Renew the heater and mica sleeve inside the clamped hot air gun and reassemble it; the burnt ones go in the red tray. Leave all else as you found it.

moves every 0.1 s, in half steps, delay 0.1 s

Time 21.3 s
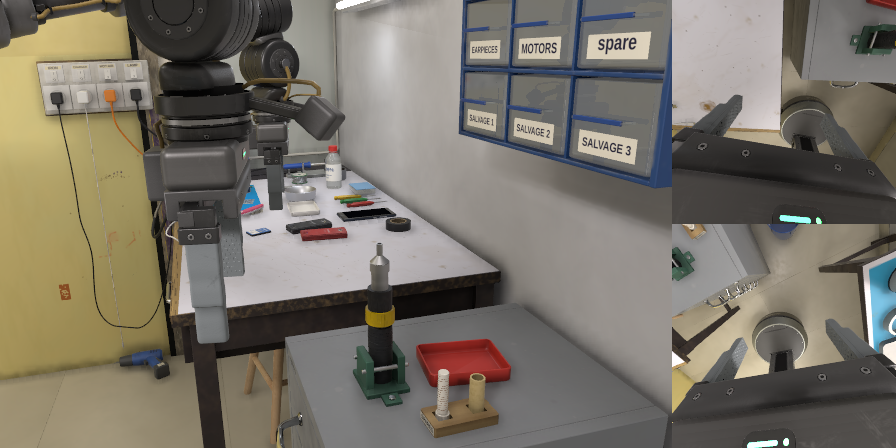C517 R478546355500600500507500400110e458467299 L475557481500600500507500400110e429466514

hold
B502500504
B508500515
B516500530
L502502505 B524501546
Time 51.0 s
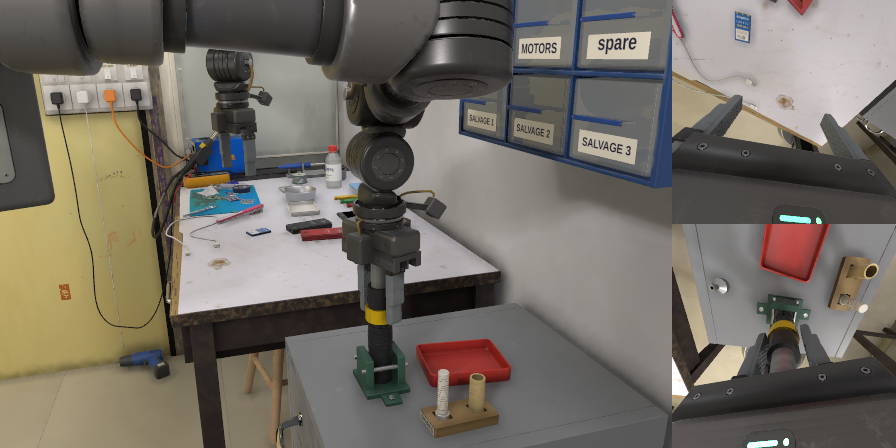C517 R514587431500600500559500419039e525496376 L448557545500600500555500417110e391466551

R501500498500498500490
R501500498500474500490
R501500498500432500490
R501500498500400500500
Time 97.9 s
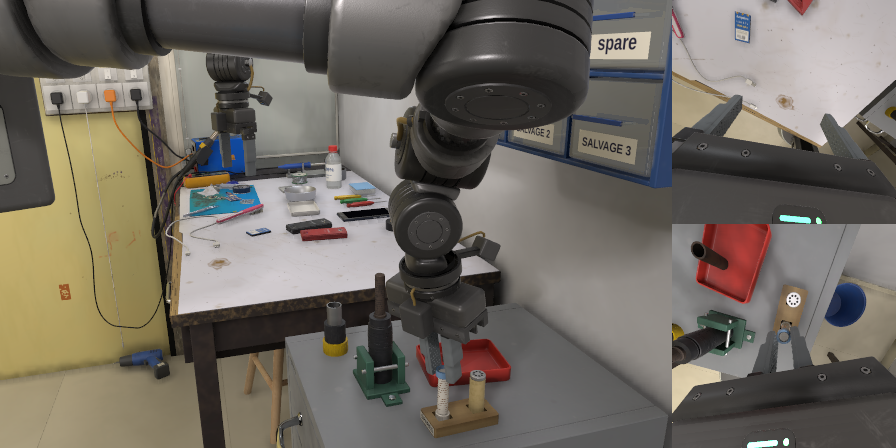C517 R532596407515598514569500427019e527497343 L448557545500600500555500417110e391467551

R498526499e500510506
R499536497
R500538500
R500536500
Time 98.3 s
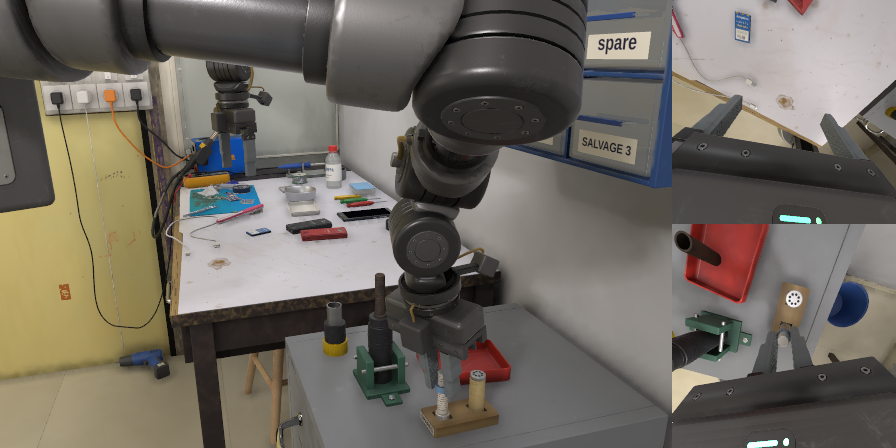C517 R532604406515598514569500427019e527501345 L448557545500600500555500417110e391467551

R500532500
R500524500
R500518500
R500510500
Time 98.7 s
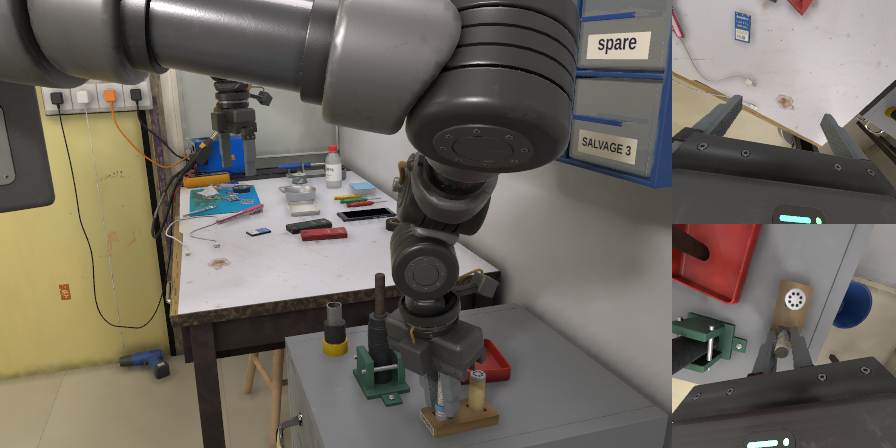C517 R532608406515598514569500427019e526504346 L448557545500600500555500417110e391467551

R500506500
hold
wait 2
R500500500500500500515
hold
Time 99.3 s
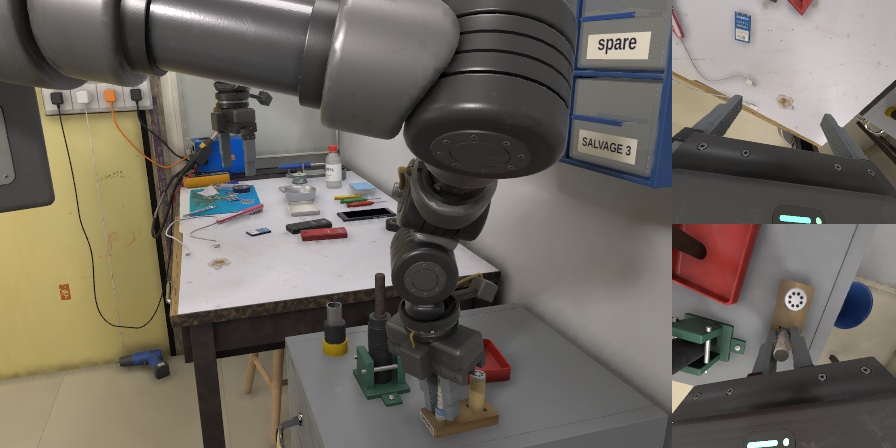C517 R532609407515598514569500427019e526505346 L448557545500600500555500417110e391467551

hold
hold
hold
hold
R498494499
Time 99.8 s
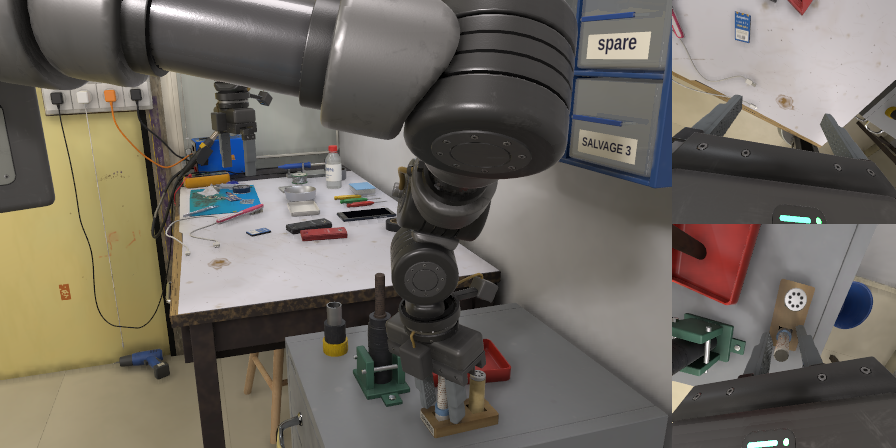C517 R532609407515598514569500427034e526505346 L448557545500600500555500417110e391467551

R498486499
R500470500
R500456500
R502438501e506458490
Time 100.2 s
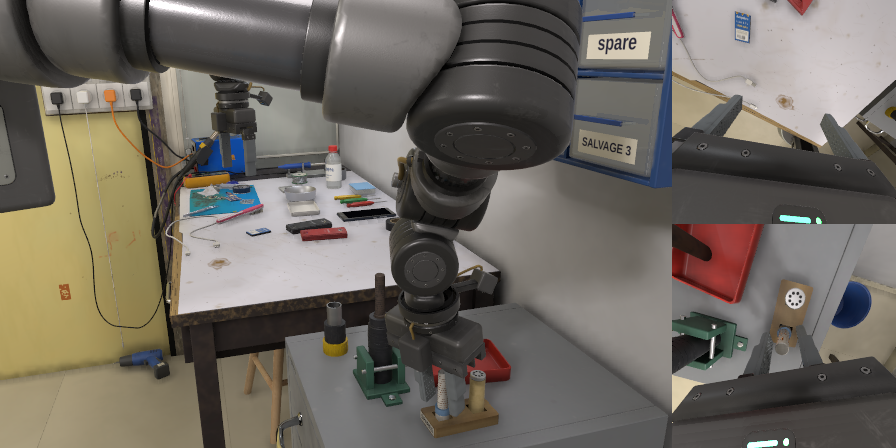C517 R532603407515598515569500427034e526502345 L448557545500600500555500417110e391467551

R500428500e506450490
R499418502e506444491
R496412505500498500500e504444491
R492408510e505440498
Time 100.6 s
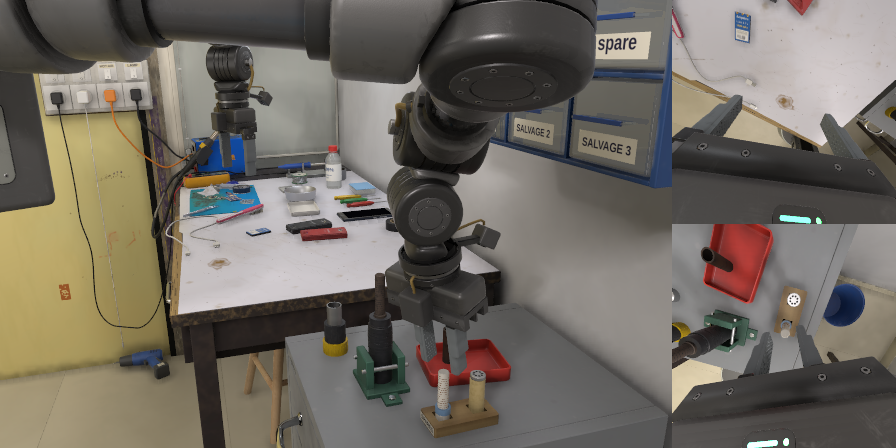C517 R532587407516598515569500428034e527491343 L448557545500600500555500417110e391467551

R487406516500496500495
R478406528497494501500
R469414541497494501495
R459432555500496500500
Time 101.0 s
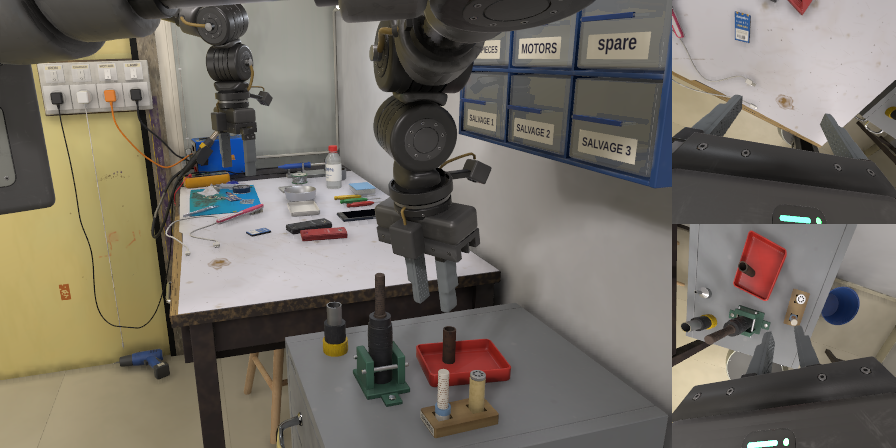C517 R527567413515598515572500430028e528480346 L448557545500600500555500417110e391467551

R454450563500496500500
R452474567499494502500e498476577
R454498563e496492582
R462524552500496500500e496512569
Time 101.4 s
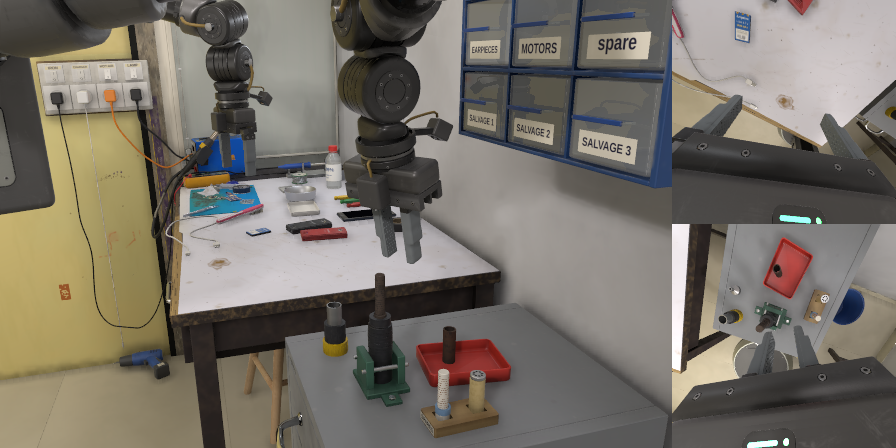C517 R518562425514598515574500432028e527475361 L448557545500600500555500417110e391467551

R473540537e497526551
R484552519
R492556510500498500500
R497552503
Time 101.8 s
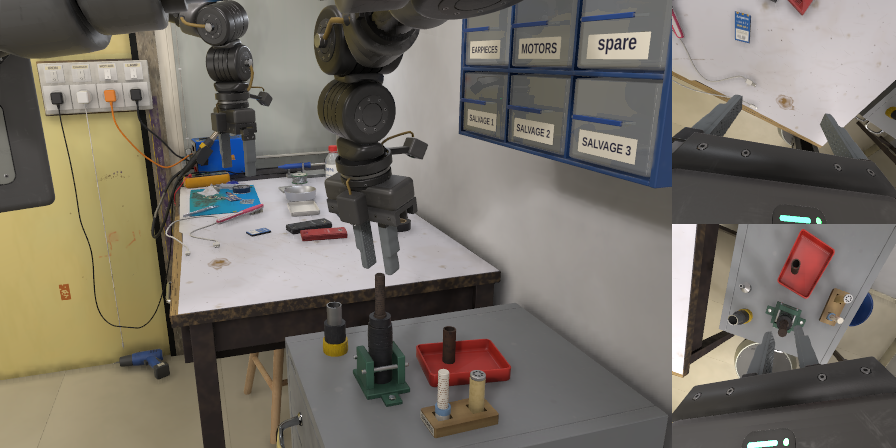C517 R514572430514598515575500433028e527481369 L448557545500600500555500417110e391467551

R499544502
R500530500
R500516500
hold
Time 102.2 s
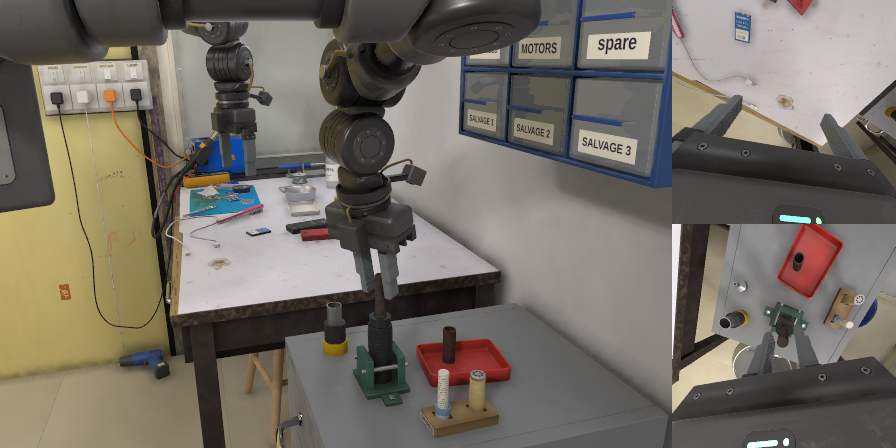C517 R514579431514598515575500434028e527486369 L448557545500600500555500417110e391467551

R500502500
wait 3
R501500498500500500496
hold
hold
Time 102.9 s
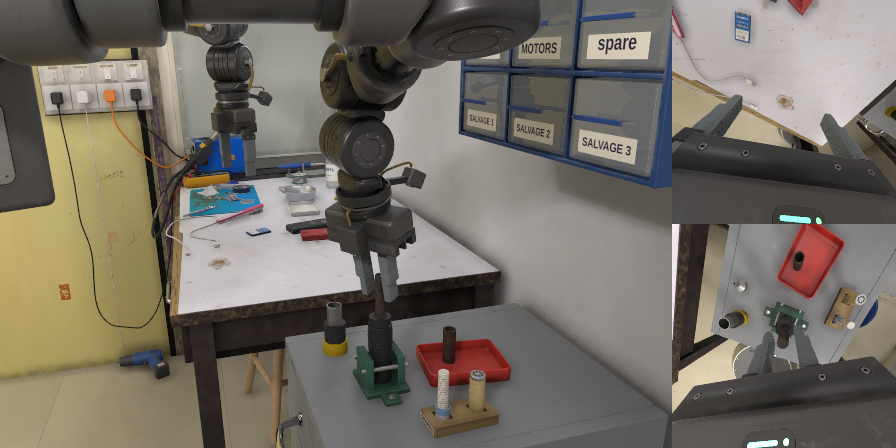C517 R514579431514598515575500434025e527487369 L448557545500600500555500417110e391467551

R498500499500500500496
hold
R500498500500500500496
hold
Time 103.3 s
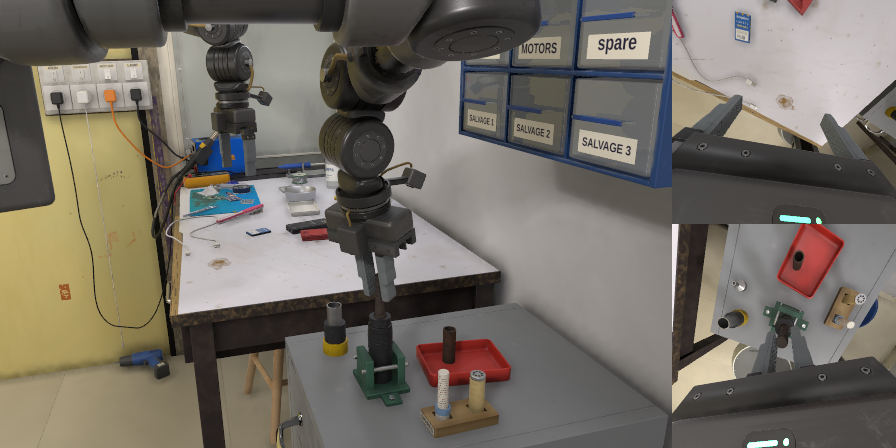C517 R514579431514598515575500434016e527487369 L448557545500600500555500417110e391467551

R500500500500500500496
hold
R500500500500500500497
hold
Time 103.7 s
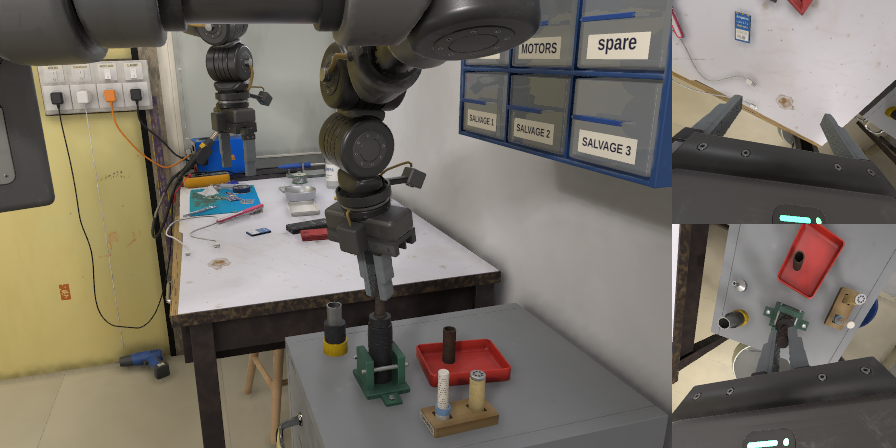C517 R514579431514598515575500434013e527487369 L448557545500600500555500417110e391467551

R500500500500500500497
R500500500500500500497
R500500500500500500497
R500500500500500500497
R500500500500500500497
R500500500500500500497
R500500500500500500497
R500496500500500500497
R500490500500500500497
R500480500500500500497
R500472500500500500497
R501464498500500500497
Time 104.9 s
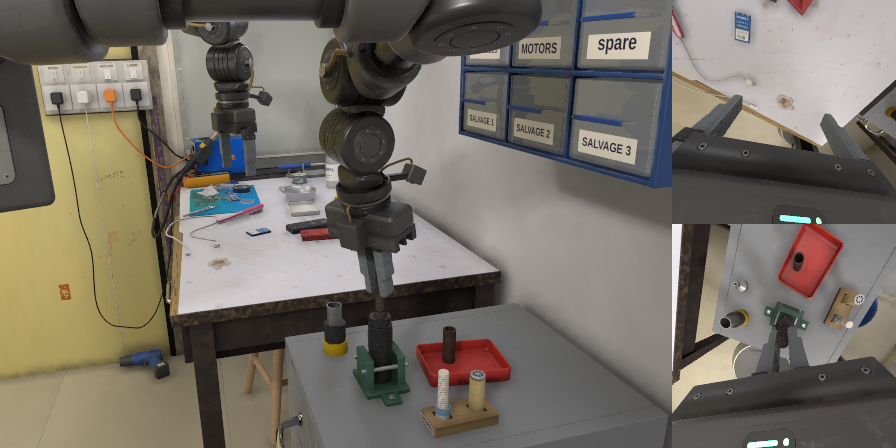C517 R514576431514598515575500434013e527484369 L448557545500600500555500417110e391467551

R504462500500498500497
R514468501500496500497e501470487
R527482502500492500497
R544504502500486500497
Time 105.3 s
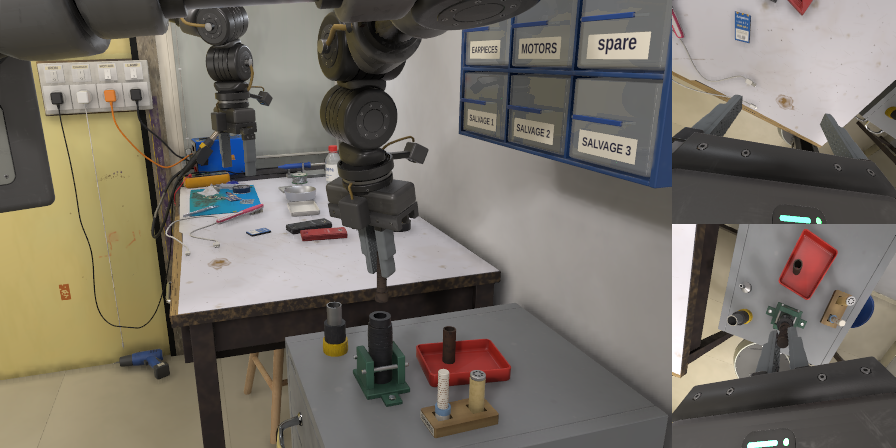C517 R517570431513598516577500436013e527480367 L448557545500600500555500417110e391467551

R560524506500482500497
R571550506500478500497
R577568507500476500497
R571578504500476500497e499544502 Le499500502
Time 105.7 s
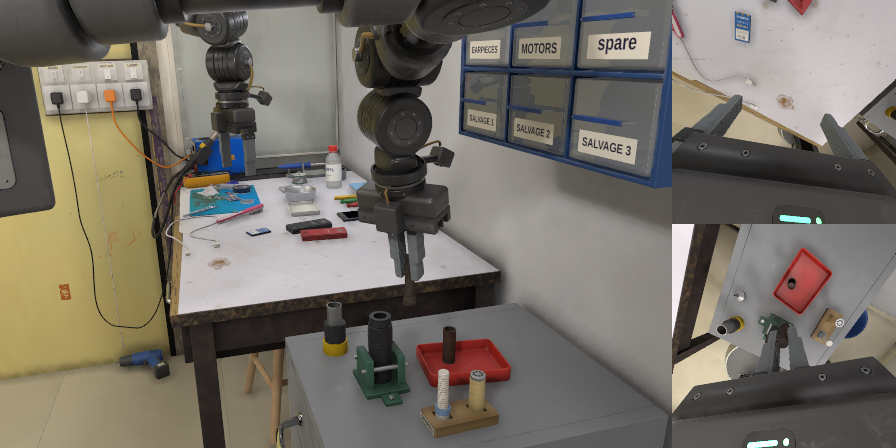C517 R528576432511598517584500446013e528486365 L448557545500600500555500417110e391467551

R562580505501476498497e497544512
R545568505503480499497e496538509
R532558502503484499497
R519536501501490498497
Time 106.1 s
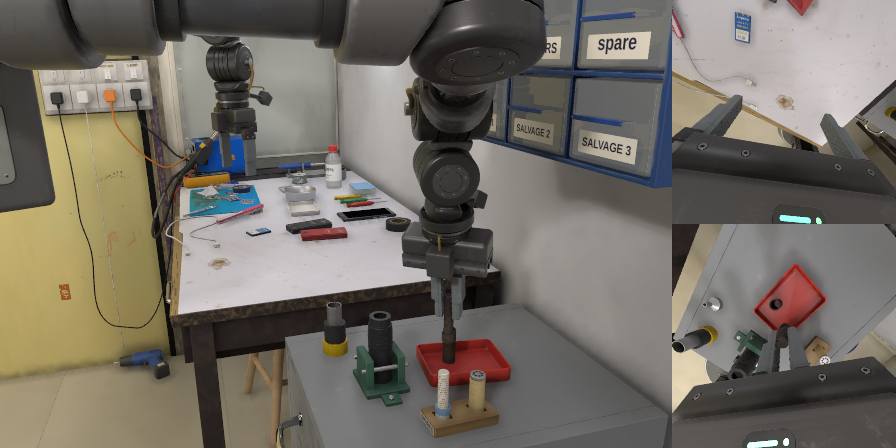C517 R540591433508598519591501459013e527494367 L448557545500600500555500417110e391467551

R508522501500494500497
R501508503500498500497
R500504500500500500497
R500500500501500498497
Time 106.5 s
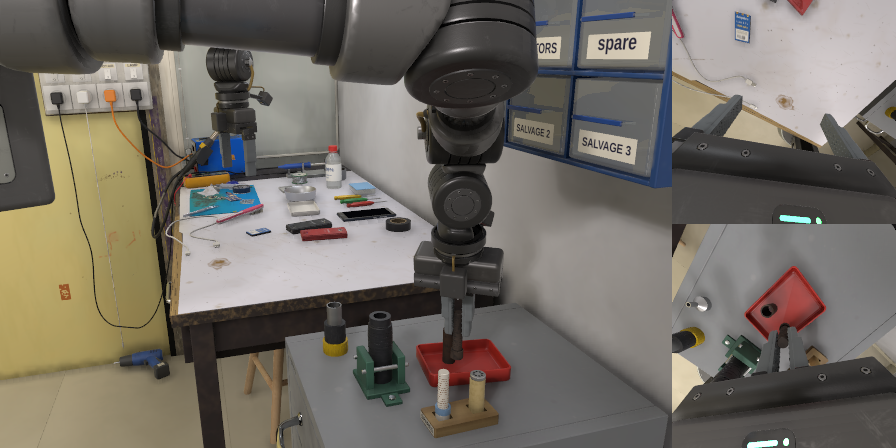C517 R542595433507598519593500463013e527496368 L448557545500600500555500417110e391467551

R501498498500500500497
R498498499500500500497
R500498500500500500497
R500500500500500500497
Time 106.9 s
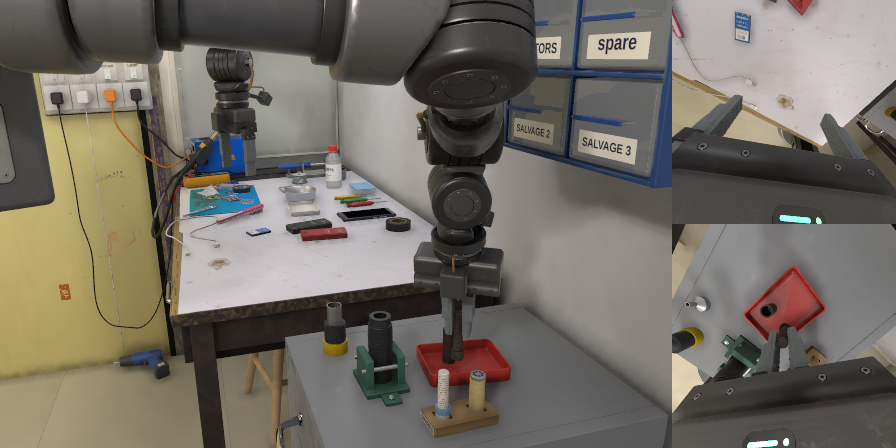C517 R542595433507598520593500463013e527496368 L448557545500600500555500417110e391467551

R500500500500500500497
R498500499500500500497
R498502499500500500497
R500504500500500500497
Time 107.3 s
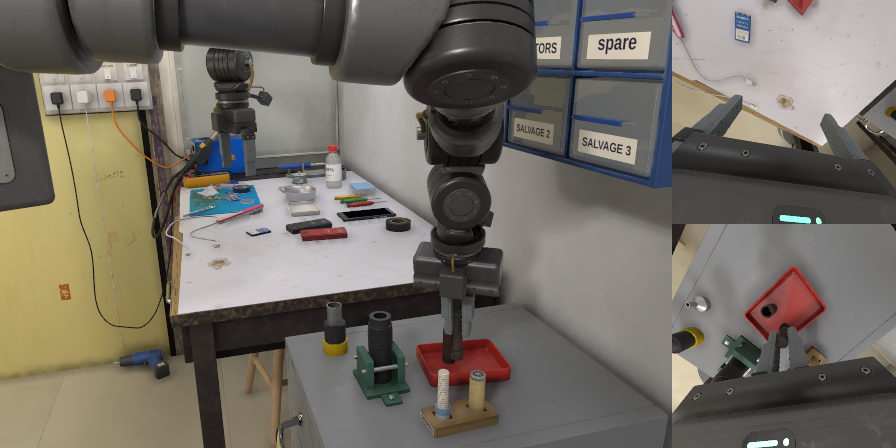C517 R542595433507598519593500463013e527496368 L448557545500600500555500417110e391467551

R500510500500500500497
R500516500500500500497
R500522500500500500497
R500522500500500500497
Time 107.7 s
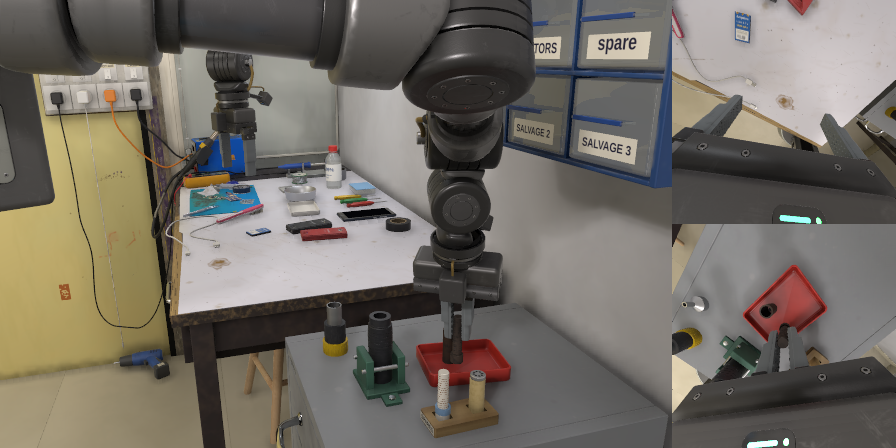C517 R542598433507598519593500463013e526498368 L448557545500600500555500417110e391467551

R500520500500500500497
R498516499500500500497
R498512499500500500497
R500506500500500500497
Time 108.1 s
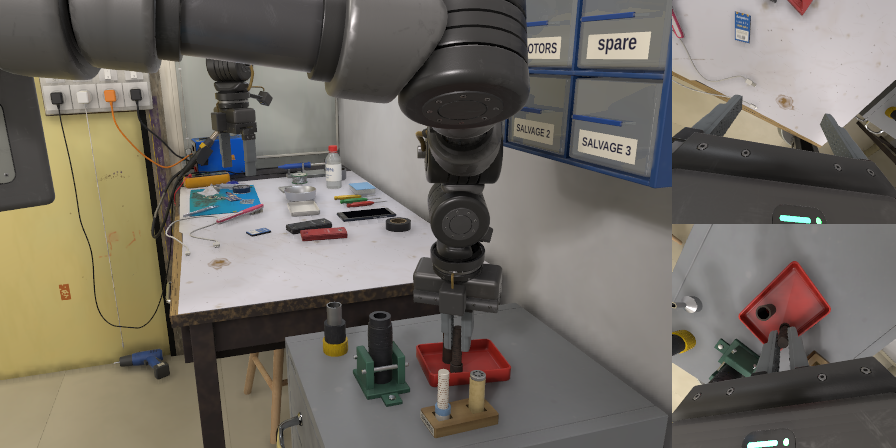C517 R542602433507598519593500463013e526500369 L448557545500600500555500417110e391467551

R502502501500500500497
R500500500500500500506
hold
hold
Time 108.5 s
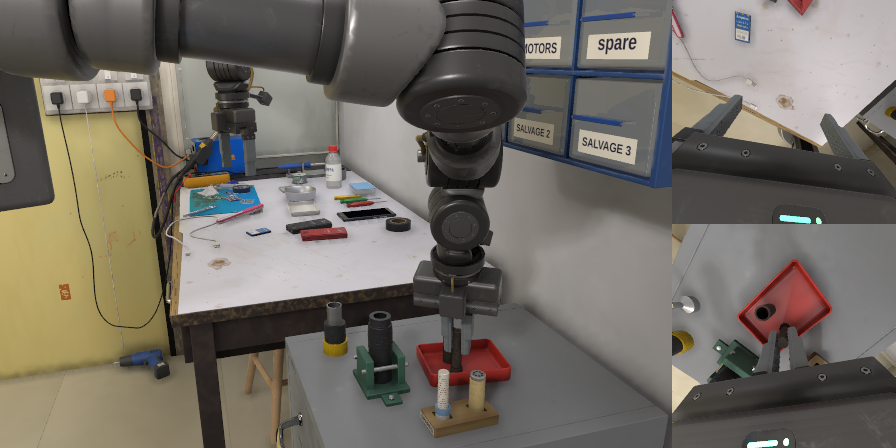C517 R542602433507598519593500463013e526501369 L448557545500600500555500417110e391467551

hold
R500500500500500500515
hold
hold
hold
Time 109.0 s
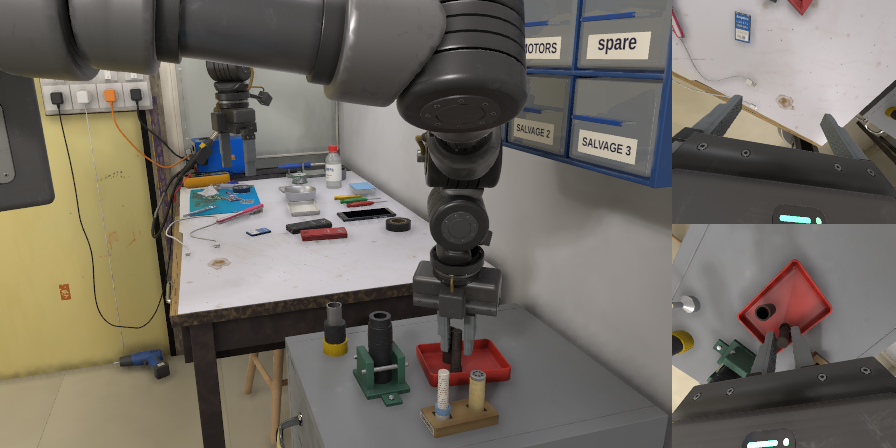C517 R542602433507598519593500463028e526501369 L448557545500600500555500417110e391467551

hold
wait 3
R500494500
R500486500
R500472500
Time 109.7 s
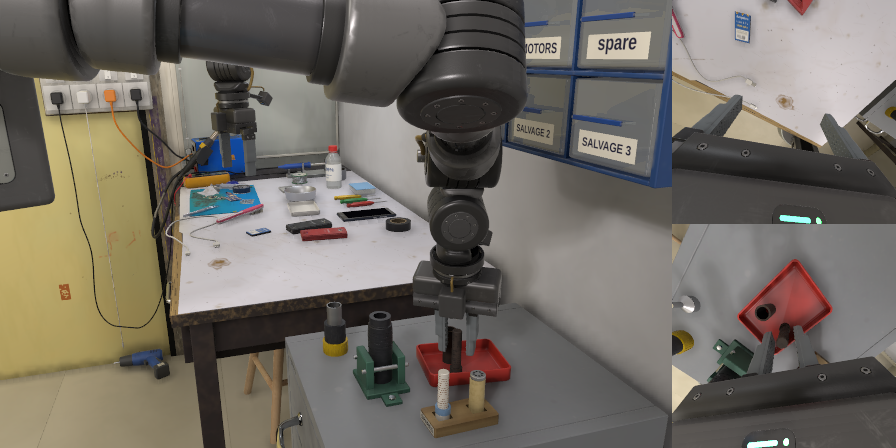C517 R542602433507598519593500463028e526500369 L448557545500600500555500417110e391467551

R501458498
R499442497500504500500e507460488
R497432492500508500500e507454481
R493430480500512500500e507452471
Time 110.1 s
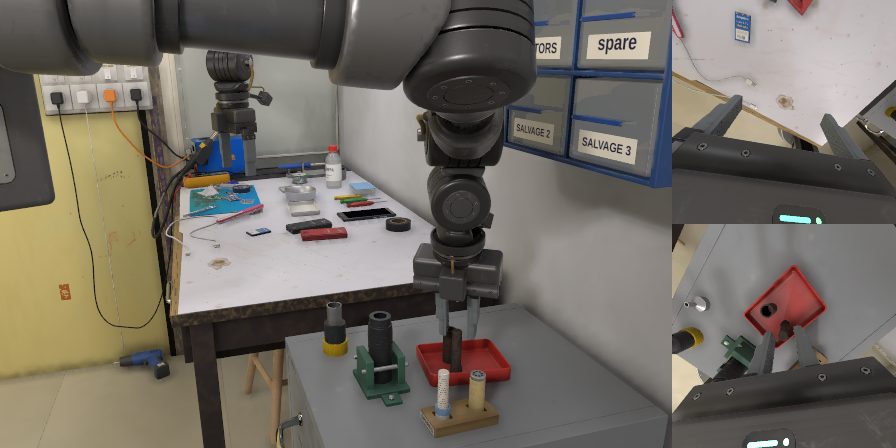C517 R542592433508598519592500462028e527493366 L448557545500600500555500417110e391467551

R488434470500516500500e505456459 Le501492498
R483446450500522500500e506464446
R477462437500526500500
R473488427499528502500
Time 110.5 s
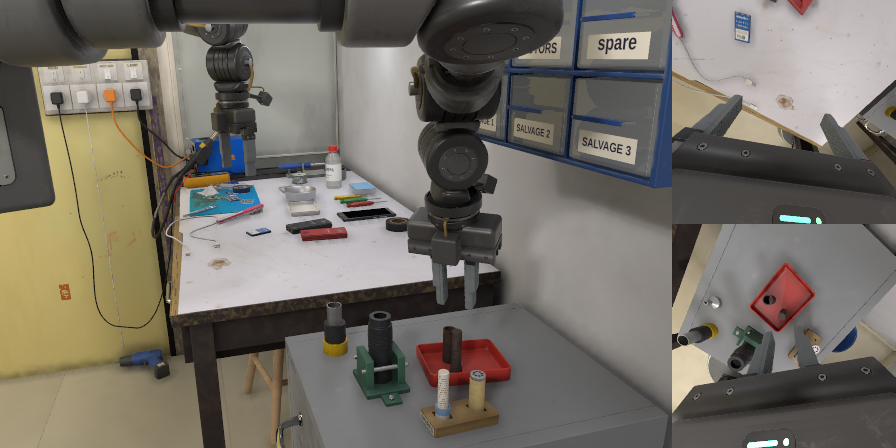C517 R538579424511598518585500448028e528485356 L448557545500600500555500417110e391466551

R472508424499528502500
R476532430499526502500
R480544443500524500500
R484548459500520500500
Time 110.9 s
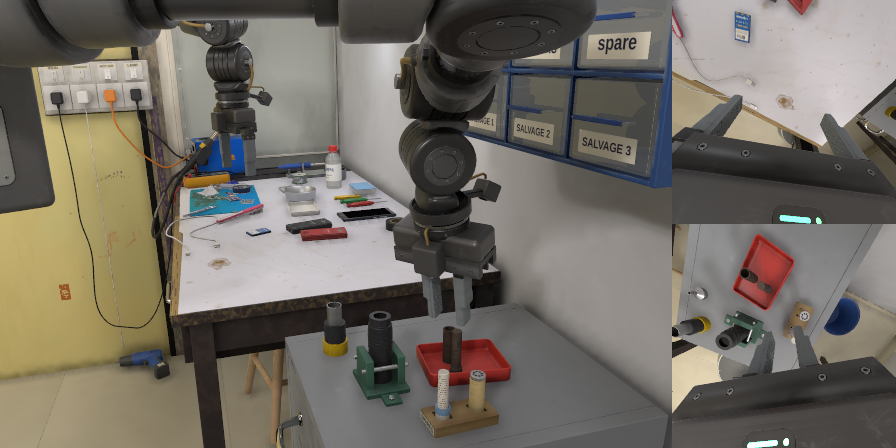C517 R533584410514598516574500433028e528489344 L448557545500600500555500417110e391466551

R490540477500514500500
R495528490500508500500
R500516496500506500500
R498508499
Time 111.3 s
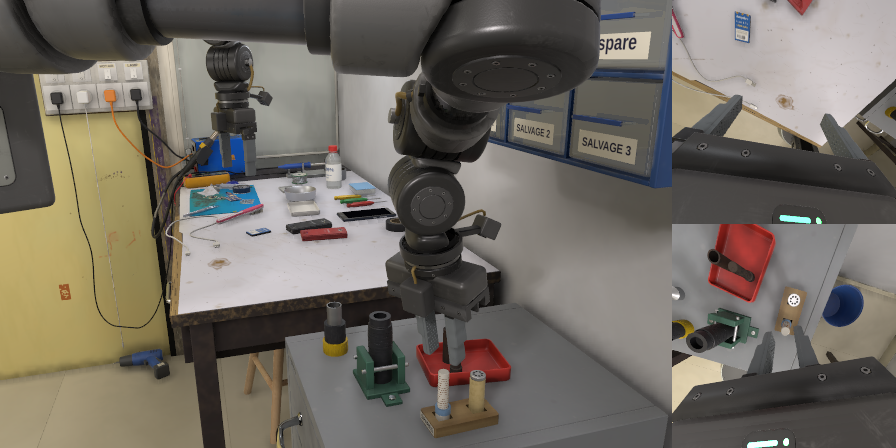C517 R532590407515598515569500428028e527493342 L448557545500600500555500417110e391466551

hold
hold
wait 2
R500504500
R500512500e500502504
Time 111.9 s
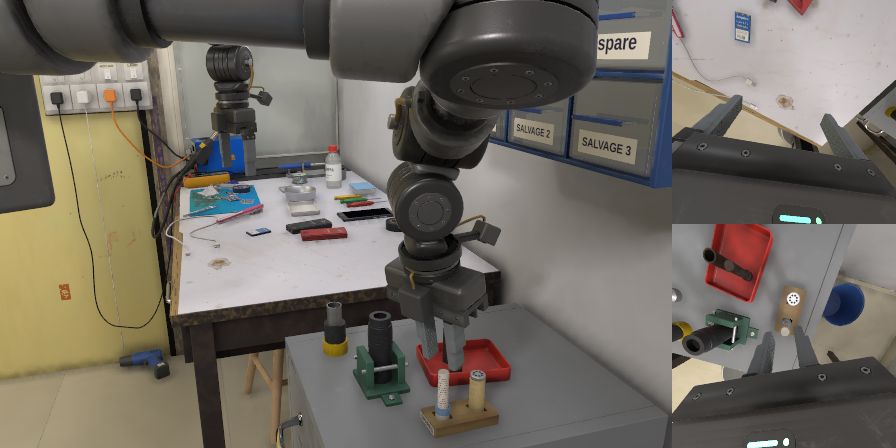C517 R532591406515598515568500427028e527494342 L448557545500600500555500417110e391466551

R500526500e500508511
R500536500e499518508
R501542498
R501540498
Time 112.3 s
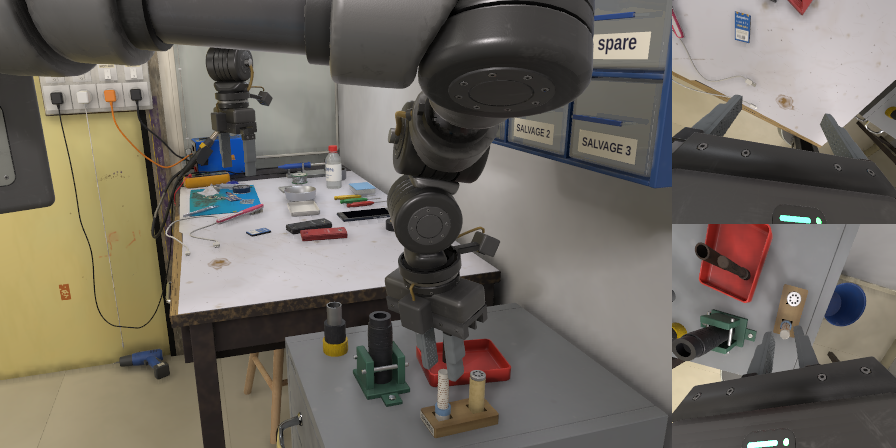C517 R532596407515598515568500427028e527497344 L448557545500600500555500417110e391466551

R500530500
R498518499
R499506502
hold
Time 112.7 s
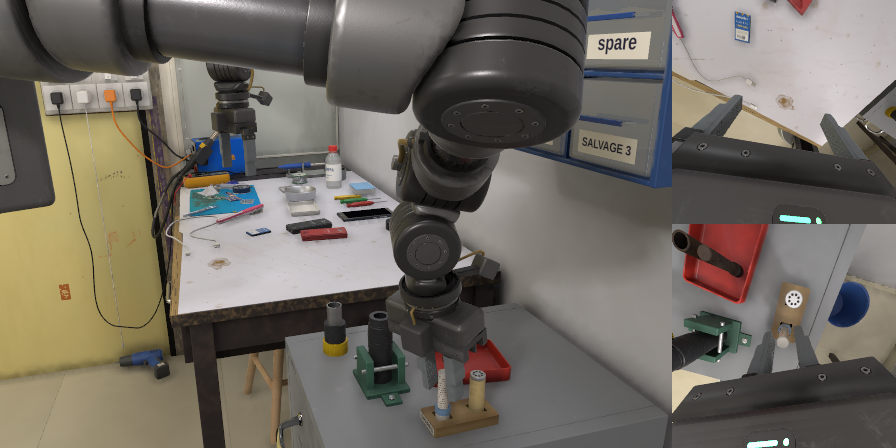C517 R532602406515598515568500427028e527500345 L448557545500600500555500417110e391466551

R500500500
R501500498500500500496
hold
R500500500500500500496
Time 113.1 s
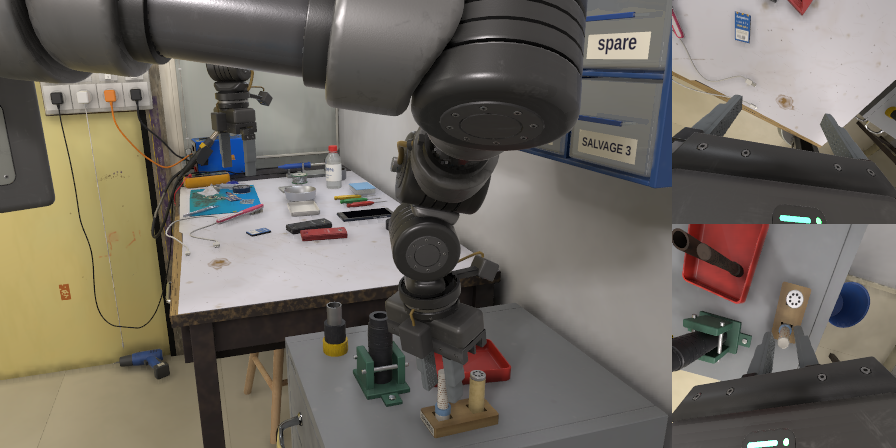C517 R532602406515598515569500427024e527500345 L448557545500600500555500417110e391466551

hold
R500500500500500500496
R500500500
R500500500500500500496
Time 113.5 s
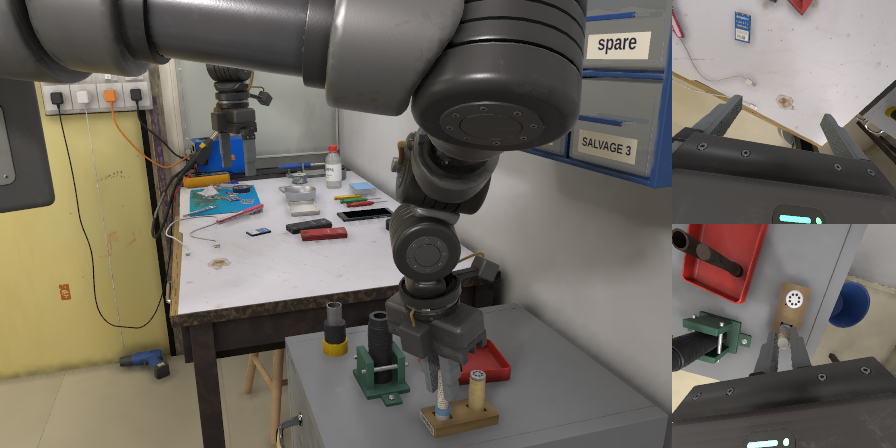C517 R532602406515598515569500427016e527500345 L448557545500600500555500417110e391466551

hold
R498500499500500500497
hold
R500500500500500500497
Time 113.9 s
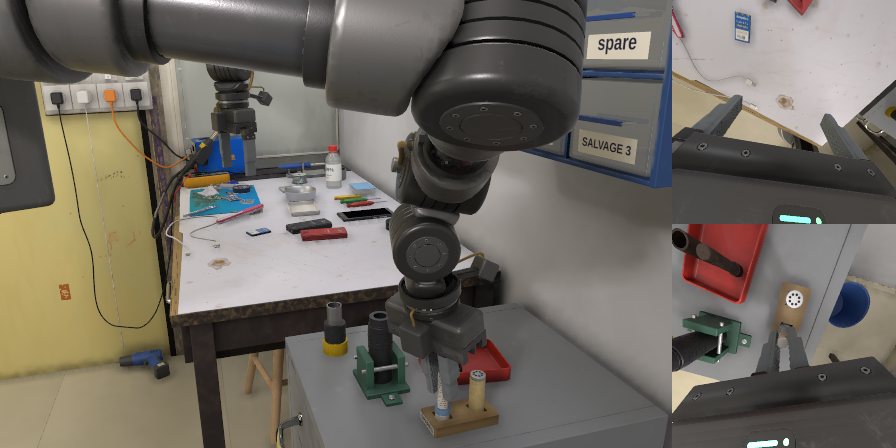C517 R532602406515598515569500427013e527500345 L448557545500600500555500417110e391466551

R500500500500500500497
R500500500500500500497
R500500500500500500497
R500500500500500500497
R500500500500500500497
R500498500500500500497
R500494500500500500497
R500486500500500500497
R500478500500500500497
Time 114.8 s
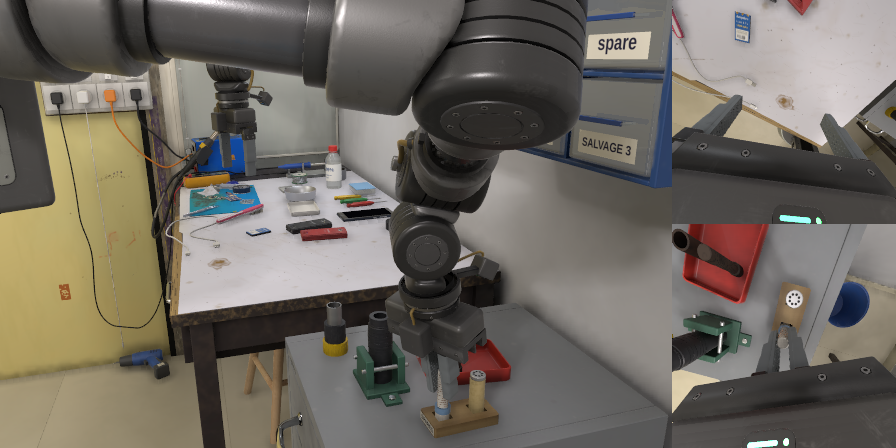C517 R532601406515598515568500427013e527500344 L448557545500600500555500417110e391466551

R500470500500500500497
R499464502500500500497
R496456505500500500497
R493452508500498500497
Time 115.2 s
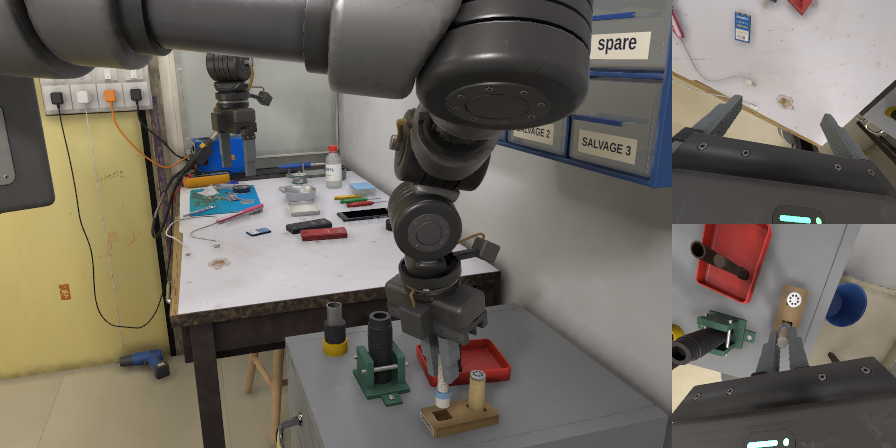C517 R531592407515598515569500427013e527496343 L448557545500600500555500417110e391466551

R486444518500496500497e504462512
R478436530500496500497e504456527
R469430541500496500497e505454541 Le500502500
R461432551497494501497e503458553 Le500506500
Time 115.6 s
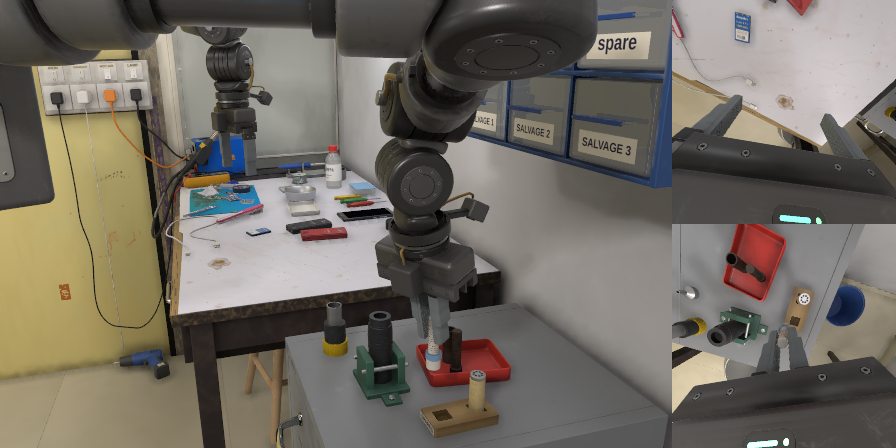C517 R527581412515598515570500429013e528487348 L448557545500600500555500417110e391466551

R459438561498494499497e502460567
R454452563500494500497e498466570
R458468559500496500497
R461490549499496502497
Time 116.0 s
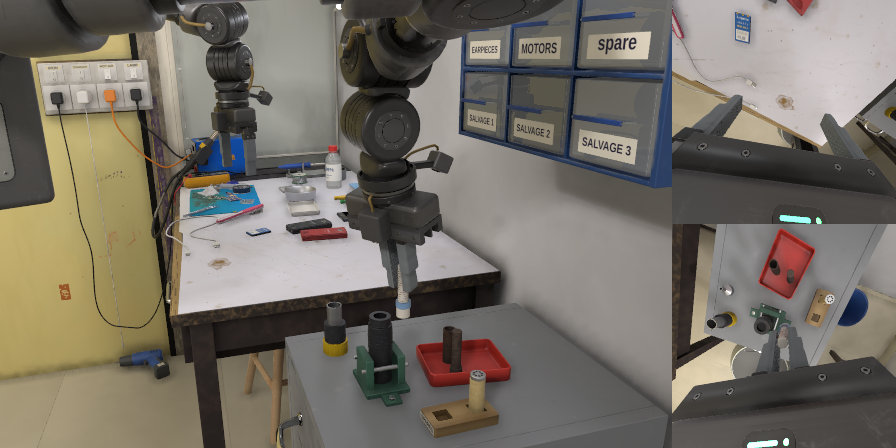C517 R519571424515598515573500432013e528481361 L448558545500600500555500417110e391467551

R472502538500496500497
R482518525500498500497
R490520513500498500497
R495518507500498500497
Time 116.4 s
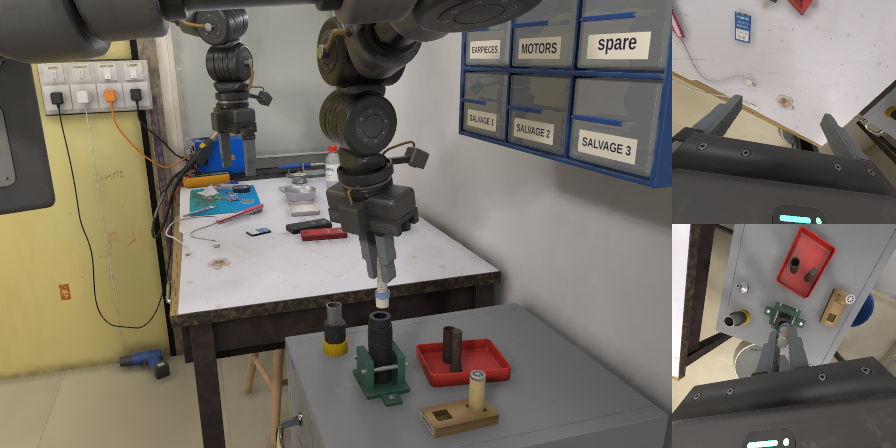C517 R514574431514598515575500433013e527482369 L448557545500600500555500417110e391467551

R497510503502500501497
R498504499502500501497
R500500500500500500497
R500500500500500500497
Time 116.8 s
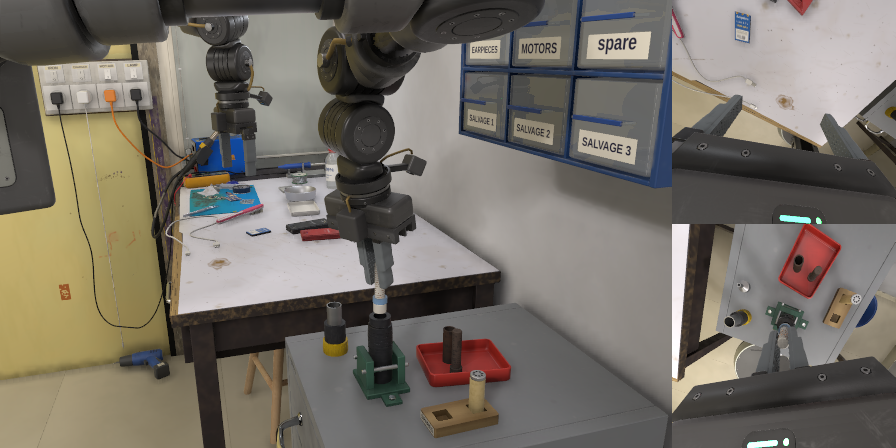C517 R514575431514598516575500433013e527484369 L448557545500600500555500417110e391467551

R500500500500500500497
R500500500500500500497
R500498500500500500497
R500498500500500500497
R501498498500500500497
R501500498500500500497
R500500500500500500497
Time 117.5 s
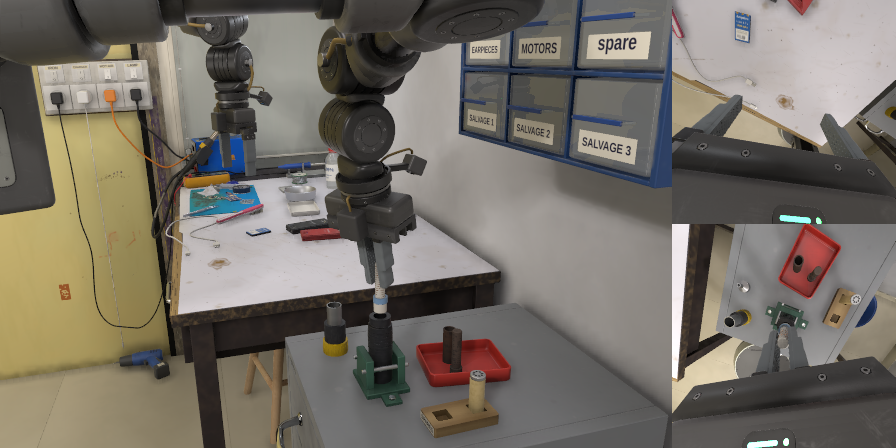C517 R514575431514598516575500433013e527483369 L448557545500600500555500417110e391467551

R500500500500500500497
R500500500500500500497
R498500499500500500497
R498500499500500500497
R498502499500500500497
R501506498500500500497
